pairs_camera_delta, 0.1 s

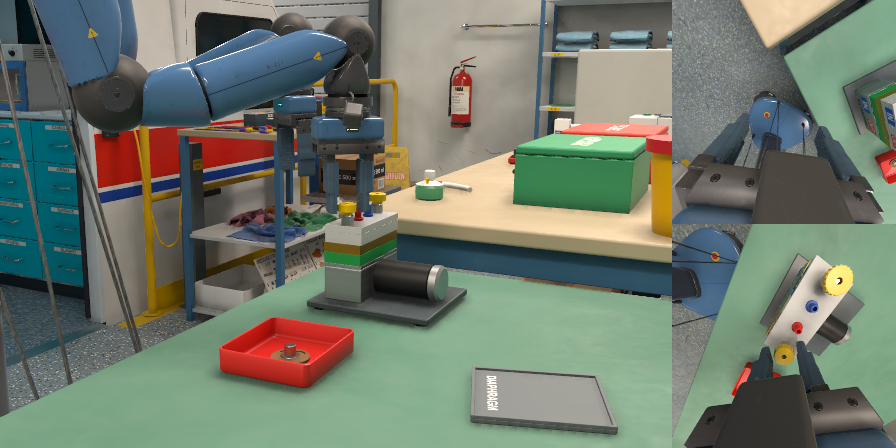R 16 -29 1090, 0 98 21, 97 -5 24, 36. L -70 -102 1341, 2 98 20, 38 18 -91, 94. Base. Camera 347, 0 -98 -20

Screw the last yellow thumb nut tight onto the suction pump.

R: position x=+0 y=+0 z=+0 rotation rx=+0.0 ry=-11.1 rz=-2.2 grip=-20 | L: position x=+0 y=+0 z=+0
